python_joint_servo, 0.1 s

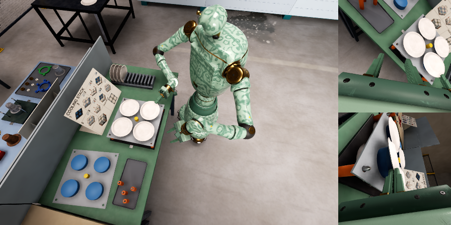R joints 58 29 -101 112 -13 -80 30, 485 -14 117, 91 37 -21, 20 8 98, 1. L joints 43 61 -27 112 90 -83 54, 543 320 241, 59 -28 -76, -16 -96 23, 50. Torso joints 337. Base. Camera 692 614 1127, -21 -44 -87, -88 47 -2
right.servo_j([1.006, 0.509, -1.754, 1.961, -0.223, -1.392, 0.527])
right.gripper.move(0.001)
left.servo_j([0.754, 1.073, -0.468, 1.962, 1.576, -1.445, 0.934])
left.gripper.move(0.050)
torso.move(0.337)
base.move(0.000, 0.000, 0.000)

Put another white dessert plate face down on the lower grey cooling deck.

right.servo_j([1.006, 0.508, -1.754, 1.959, -0.223, -1.390, 0.527])
right.gripper.move(0.041)
left.servo_j([0.757, 1.072, -0.469, 1.960, 1.578, -1.447, 0.934])
left.gripper.move(0.042)
